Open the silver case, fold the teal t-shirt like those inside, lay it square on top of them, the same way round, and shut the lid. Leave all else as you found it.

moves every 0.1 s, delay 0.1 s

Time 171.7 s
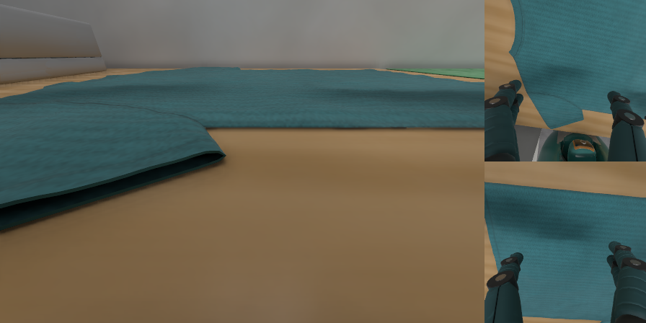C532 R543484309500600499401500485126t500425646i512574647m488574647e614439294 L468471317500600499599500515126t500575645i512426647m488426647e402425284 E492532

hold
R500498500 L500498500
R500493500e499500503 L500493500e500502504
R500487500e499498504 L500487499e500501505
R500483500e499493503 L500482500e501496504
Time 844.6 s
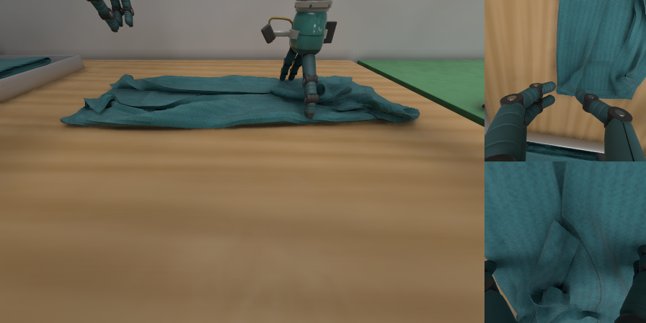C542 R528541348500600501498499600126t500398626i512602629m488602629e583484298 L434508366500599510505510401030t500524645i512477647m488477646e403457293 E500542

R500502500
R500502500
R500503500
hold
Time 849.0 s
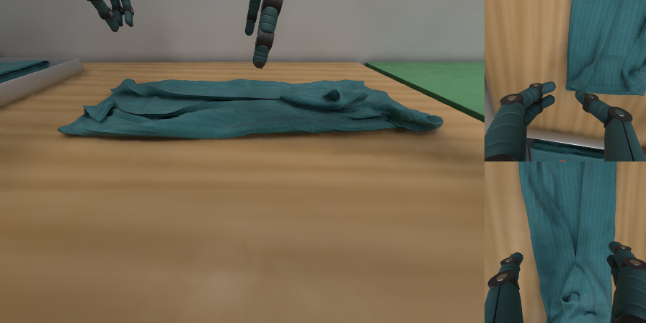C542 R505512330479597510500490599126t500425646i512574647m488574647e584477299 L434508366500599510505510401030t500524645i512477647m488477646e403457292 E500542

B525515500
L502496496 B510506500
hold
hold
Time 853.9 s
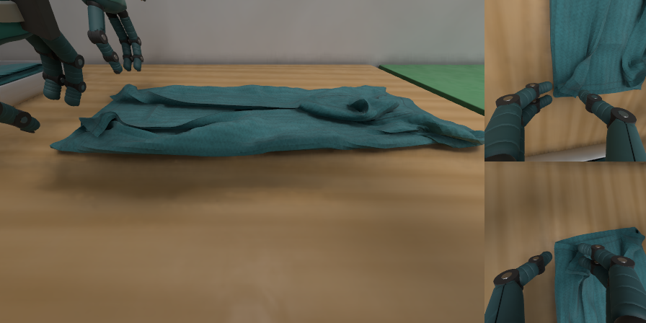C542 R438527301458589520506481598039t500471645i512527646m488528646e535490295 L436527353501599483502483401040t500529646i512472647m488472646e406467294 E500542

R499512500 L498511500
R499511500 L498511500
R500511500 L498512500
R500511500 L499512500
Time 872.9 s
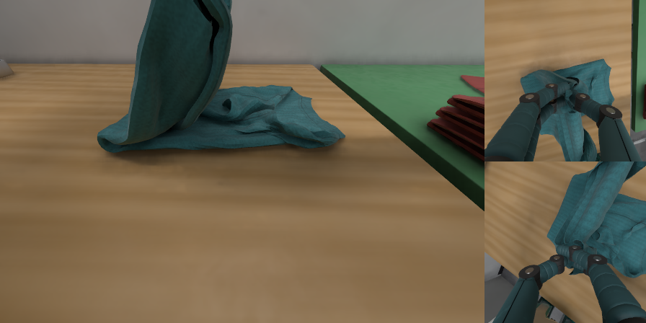C542 R486493303461591515584528547000t500503642i512495643m488516645e573476302 L485493353516598508596486477000t500511645i512499646m488498646e421452300 E500542

R512513500498502502500 L512514500500497502500
R513514500498502502500 L513514500500496502500
R514515500498503502500 L514514500500496501500
R515516499498503502500 L515515500500496502500
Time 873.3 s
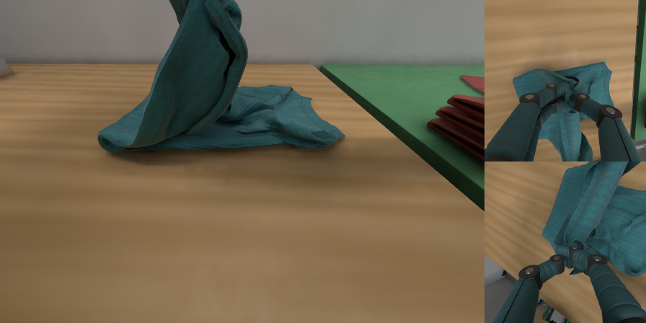C542 R490498303459590514584531544000t500503642i512495643m488516645e580482299 L489498353513599508598489482000t500511645i512499646m488498646e426454301 E500542

R515516500498503502500 L515516500500496502500
R515515500498503502500 L515515500501496502500
R515515500498503502500 L515515500501496502500
R515515500498503502500 L515515500501496503500
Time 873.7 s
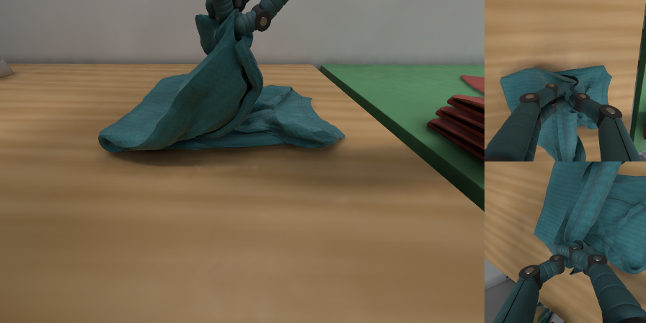C542 R497505303457589513585535539000t500503642i512495643m488516645e589488295 L496505353509599509599492487000t500511645i512498646m488498646e432457302 E500542

R515515500498503502500 L515515500501496503500
R514514500498503502500 L515514500501496503500
R513513500498503502500 L514513500501497503500
R513513500498502501500 L512511500501497503500
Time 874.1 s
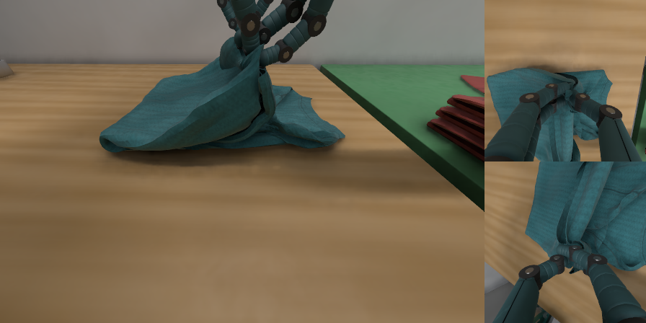C542 R503512303455588512586539533000t500503642i512495643m488516645e596493289 L503512353504599511600497493000t500511645i512498646m488498646e440459303 E500542

R512511500498502501500 L511510500501497502500
R510509500499502502500 L510509499501497502500
R508508500 L508508499
R505505500 L505505500501499501500
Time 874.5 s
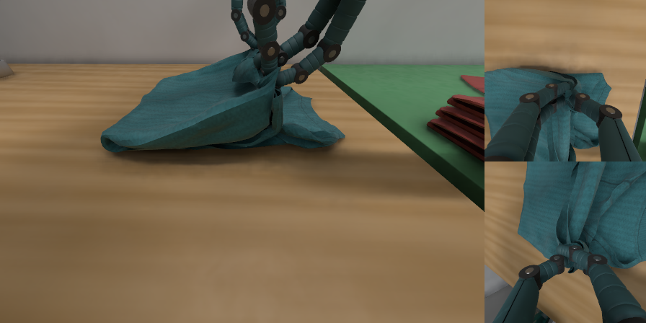C542 R507515303453588512586541531000t500503642i512495643m488516645e602496284 L507515353500599512600500497000t500511644i512498646m488498646e445460303 E500542

R501502500499500500500
R500500500
hold
hold
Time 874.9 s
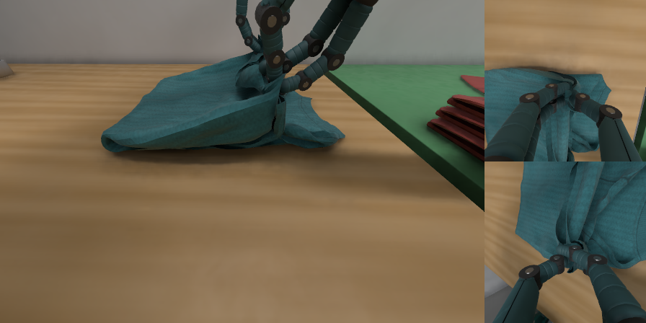C542 R508516303453588511586542530000t500503642i512495643m488516645e602496284 L507516353500599513600500498000t500511644i512498646m488498646e446460303 E500542

hold
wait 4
R503502500500501499500 L504501500499499501500
R507504500 L508503500499499502500
R511505500500501498500 L511506500500499503500
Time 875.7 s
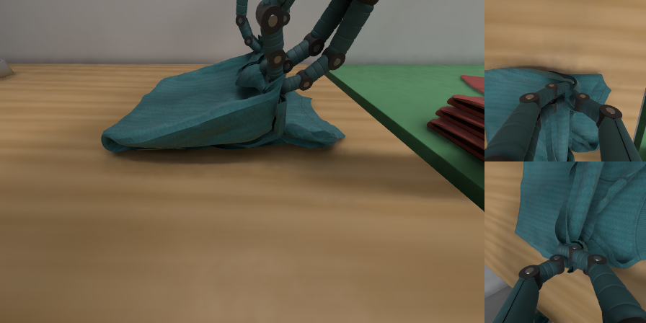C542 R510517303454588512586541530000t500503642i512495643m488515645e603496283 L509517353498599512600502499000t500511644i512498646m488498646e449461303 E500542

R512506499500501497500 L512507500500499503500
R512508499499502497500 L513507500500499503500
R512509500499502497500 L513509500500499504500
R512510500500501497500 L512510499500499504500
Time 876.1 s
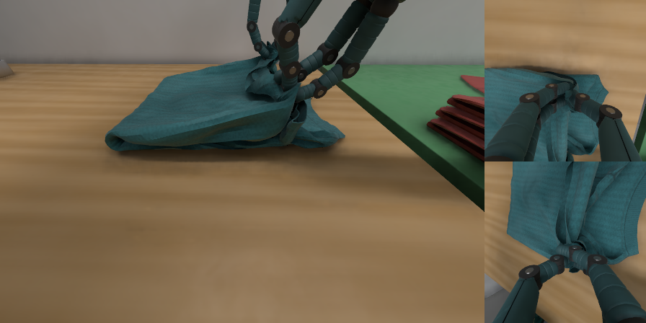C542 R515520303458590512589537527000t500503642i512495643m488515645e607496281 L514520353493599511600507500000t500511644i512498646m488498646e458462301 E500542

R511510500500501496500 L511511499501498504500
R510510500500501496500 L510511500501498503500
R509510500500501496500 L509511500500499503500
R507510499500501496500 L508509500500499502500
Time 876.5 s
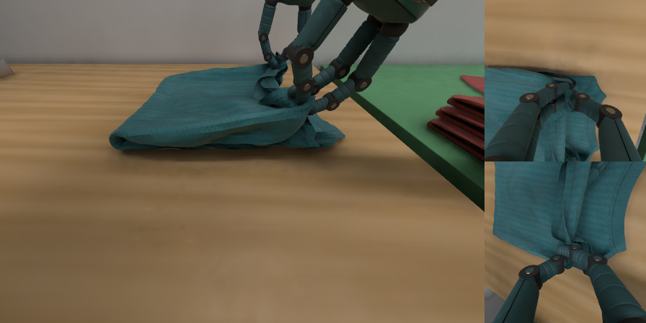C542 R519524303463592513591533526000t500503642i512495643m488515645e609496279 L518525353488599511599511502000t500511644i512498646m488498646e468464299 E500542

R505509500 L506507500500499502500
R503505500500500498500 L503504500
L501502500
R499500500500500500500
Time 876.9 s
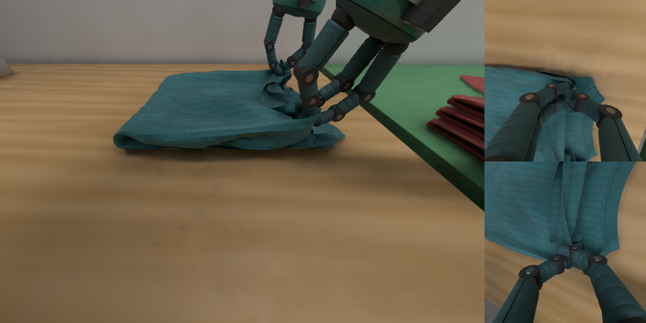C542 R521527303466593513592530526000t500503642i512495643m488515645e609497278 L520527353486598511599514503000t500511644i512498646m488498646e472465297 E500542

R499500500
hold
hold
hold
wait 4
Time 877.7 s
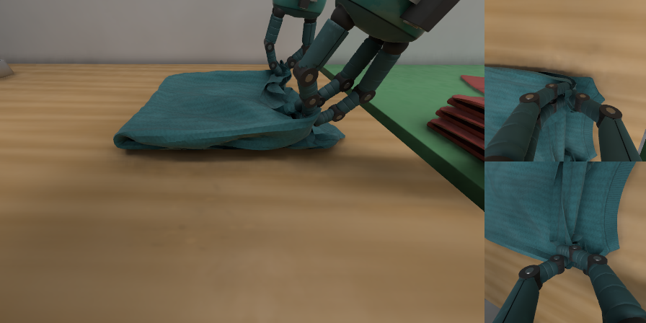C542 R521527303466593513592530526000t500503642i512495643m488515645e609497278 L520527353486598511599514503000t500511644i512498646m488498646e472465297 E500542

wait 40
R502502500 L502502500
R503503500 L503504500
R503503500 L504505500
R503503500 L503504500
L502503500
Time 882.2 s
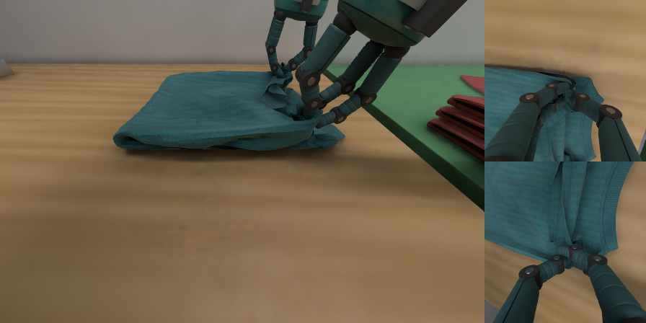C542 R522528303466593513592530526000t500503642i512495643m488515645e610497277 L521529353486598511599514503000t500511644i512498646m488498646e474466296 E500542

hold
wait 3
Rt500517488i500488492m500482492 Lt500476486i500517489m500518489
Rt500499497i500505499m500493497 Lt500491494i500501496m500502496
Rt500479503i500520503m500504501 Lt500508500i500484500m500485500
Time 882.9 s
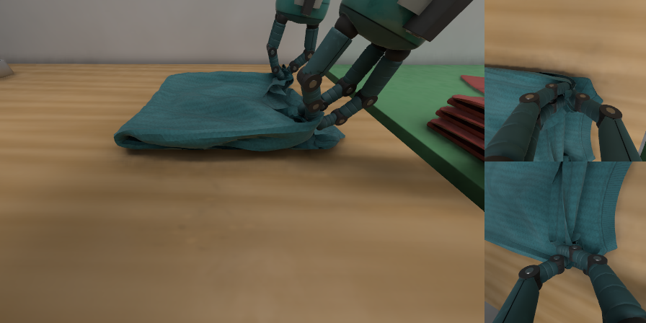C542 R522529303466593513592530526000t500502642i512496643m488515645e610497277 L521529353486598511599514503000t500511644i512497646m488496646e475466296 E500542

Rt500478503i500526503m500508501 Lt500513502i500480501m500481501
Rt500471505i500524504m500510502 Lt500516502i500479501m500480501
Rt500481503i500518503m500506501 Lt500509502i500489501m500489501
Rt500493501 Lt500503500i500496500m500496500
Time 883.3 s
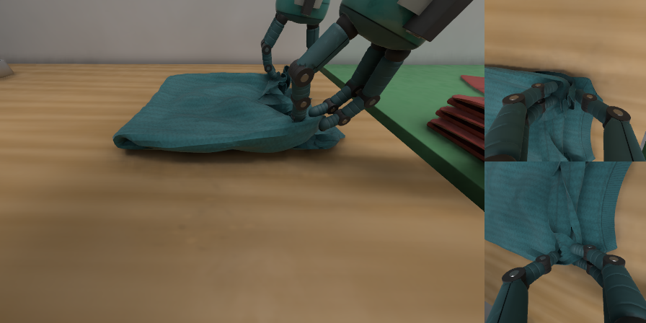C542 R522529303466593513592530526029t500476645i512520646m488523647e610497277 L521529353486598511599514503031t500525645i512476646m488477647e475466296 E500542

hold
Rm500499500 Lt500499500i500501500
Rt500501500
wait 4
L500499500
R500498500 L500498500
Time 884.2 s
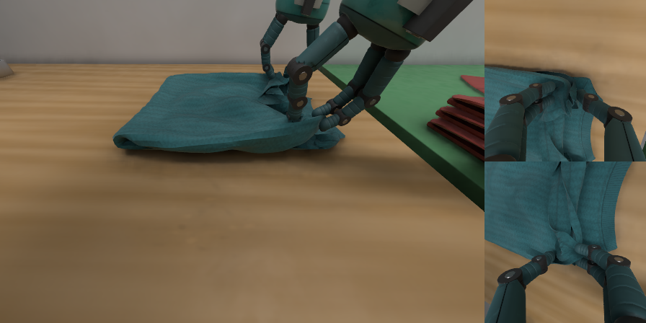C542 R522529303466593513592530526030t500476645i512522646m488523647e610497277 L521529353486598511599514503031t500524646i512477646m488476647e475466296 E500542

R500497500 L500497500
R500497500 L500497500
R500497500 L500497500
R500497500 L500496500
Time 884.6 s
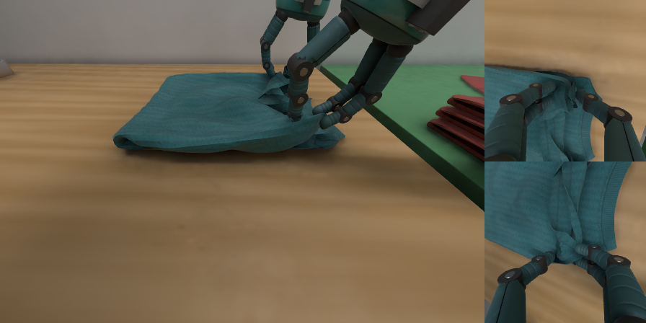C542 R522527303466593513592530526030t500476645i512522646m488523647e610497277 L521528353486598511599514503031t500524646i512477646m488476647e475465296 E500542

R500498500
R500499500
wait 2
R500499500 L500499500
R500495500 L500495500500500499500
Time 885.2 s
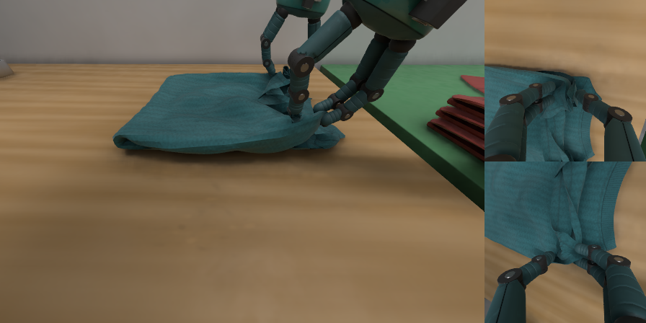C542 R522527303466593513592530526030t500476645i512522646m488523647e610496278 L521527353486598511599514503031t500524646i512477646m488476647e475465296 E500542

R500490500499500499500 L500489500500500498500
R499486501499501498500 L499485500501501497500
R498483501500501498500 L498483500501501497500
R498481501500500498500 L497481501500501496500
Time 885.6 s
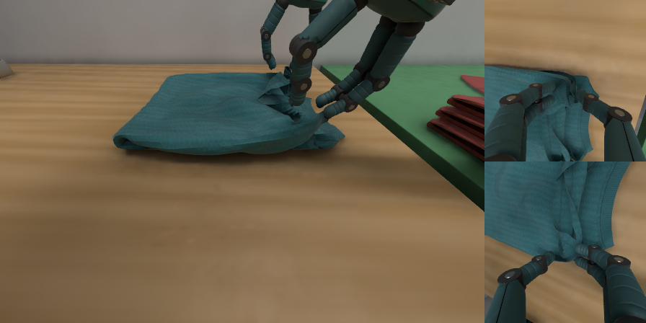C542 R522522303468594513593528525030t500476645i512522646m488523647e608493281 L521522353489599512599511502031t500524646i512477646m488476647e469462298 E500542

R498480500499498498500 L497479501499501496500
R496480500499498497500 L496479500499501497500
R495480500499498497500 L495480500499502497500
R494481500499497497500 L494481500499502497500
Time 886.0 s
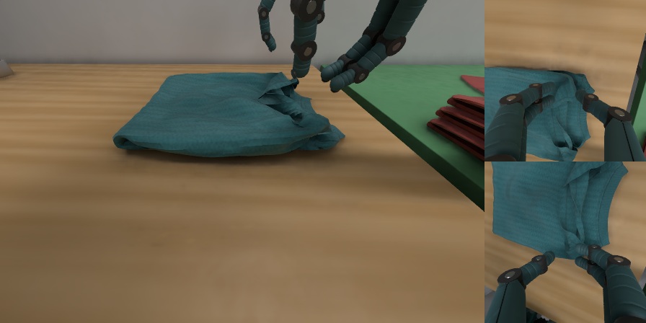C542 R521514303471595512593525527030t500476645i512522646m488523647e604488286 L520514353494599512600506501030t500524646i512477646m488476647e464457300 E500542

R493482500e490484512 L494482500499502497500
R493485500500498498500e492483511 L494485500499501497500
R495488500e494484508 L495488500500501498500
R497493500499499499500 L497493500500501499500
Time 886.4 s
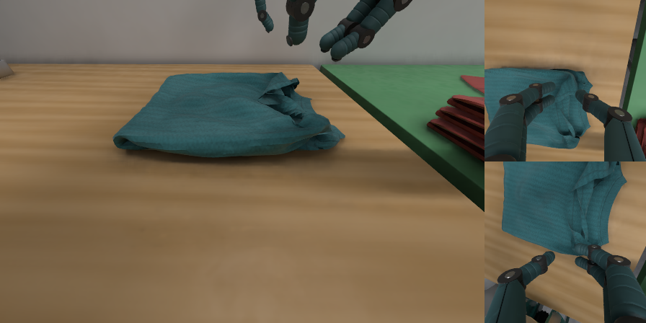C542 R518507303474596510593522530030t500476645i512522646m488523647e601481291 L517507353499599511600501498030t500524646i512477646m488476647e459454301 E500542

hold
R500500500
hold
B500501501
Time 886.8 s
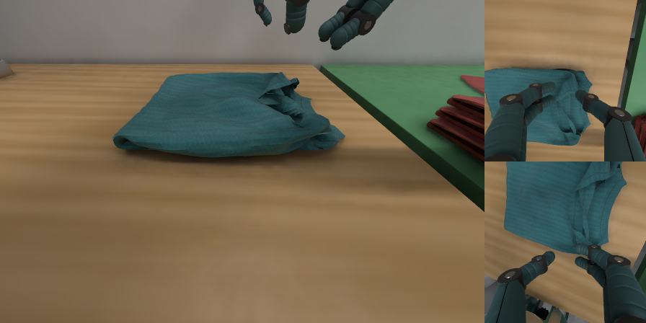C542 R518505303474596509593522530030t500476645i512522646m488523647e600480291 L517505353500599511600501497030t500524646i512477646m488476647e458454301 E500542

B501504508
B501510522
B502518539
B503525553
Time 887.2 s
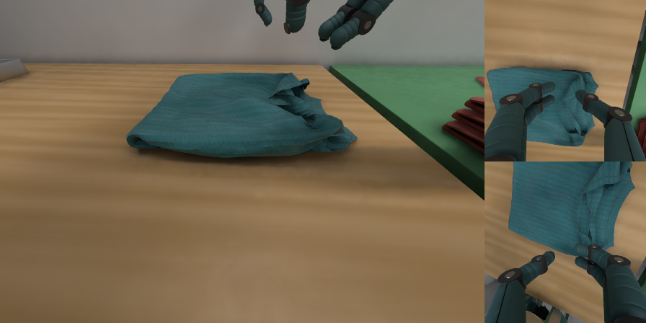C542 R518505303474596509593522530030t500476645i512522646m488523647e599480291 L517505353499599511600501497030t500524646i512477646m488476647e458454301 E500542

B503530563
B503533569
B503533571
B503532568
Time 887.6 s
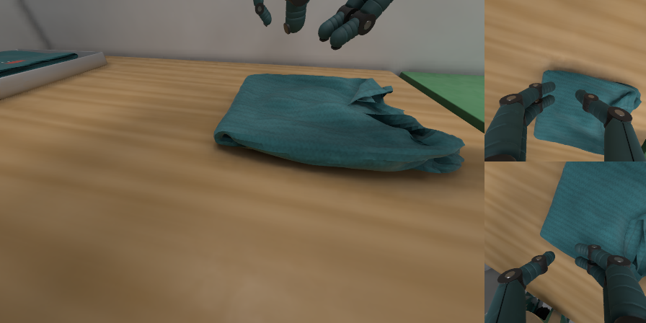C542 R518505303474596509593522530030t500476645i512522646m488523647e600480291 L517505353500599511600501498030t500524646i512477646m488476647e458454301 E500542

B503529562
B502524552
B501517538
B501510522
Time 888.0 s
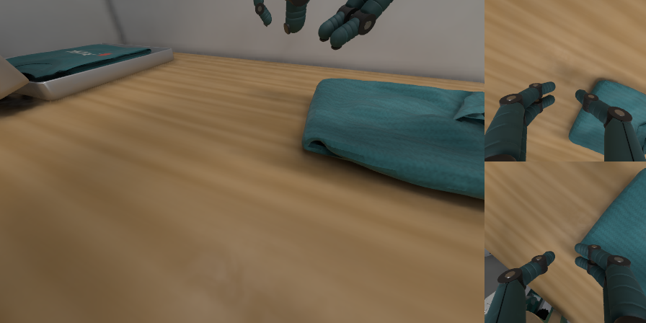C542 R518505303475596509593522530030t500476645i512522646m488523647e601480291 L517505353500599511600500497030t500524646i512477646m488476647e459454301 E500542

hold
hold
hold
hold
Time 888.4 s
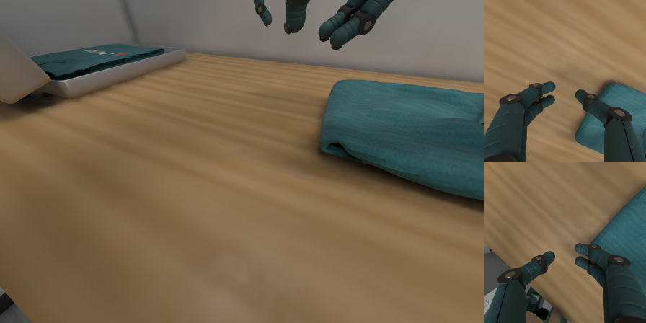C542 R518505303474596509593522530030t500476645i512522646m488523647e600480291 L517505353500599511600501497030t500524646i512477646m488476647e458454301 E500542

hold
hold
hold
R507500505501502501500t500498500i500503500m500502500 L498500500501502501500t500502500i500498500m500499500
